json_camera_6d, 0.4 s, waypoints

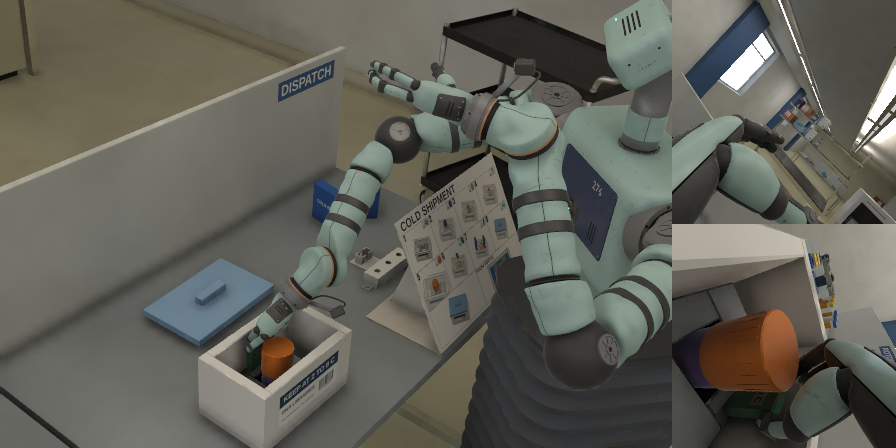R -150 229 1623, -44 60 67, -60 36 -71, 19, tips 13 18 104, 13 61 105, 5 37 53. L 99 -218 1199, -42 -58 70, 89 -10 45, 81, tips 13 10 103, 18 -89 104, 3 -89 105. Base. Camera 2036, 7 -84 -54
{"right": {"position": [-0.150, 0.229, 1.623], "rotation": [0.670, 0.716, -0.196, -0.598, 0.364, -0.714], "gripper": 0.019, "thumb": [0.013, 0.018, 0.104], "index": [0.013, 0.061, 0.105], "middle": [0.005, 0.037, 0.053]}, "left": {"position": [0.099, -0.218, 1.199], "rotation": [0.193, -0.806, -0.560, 0.887, -0.101, 0.450], "gripper": 0.081, "thumb": [0.013, 0.010, 0.103], "index": [0.018, -0.089, 0.104], "middle": [0.003, -0.089, 0.105]}, "base": [0.000, 0.000, 0.000]}

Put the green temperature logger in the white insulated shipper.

{"right": {"position": [-0.151, 0.228, 1.623], "rotation": [0.671, 0.715, -0.196, -0.597, 0.364, -0.715], "gripper": 0.025, "thumb": [0.013, 0.013, 0.104], "index": [0.013, 0.066, 0.105], "middle": [0.005, 0.037, 0.053]}, "left": {"position": [0.099, -0.217, 1.198], "rotation": [0.192, -0.807, -0.558, 0.886, -0.102, 0.452], "gripper": 0.081, "thumb": [0.013, 0.010, 0.103], "index": [0.018, -0.089, 0.104], "middle": [0.003, -0.089, 0.105]}, "base": [0.000, -0.001, 0.001]}
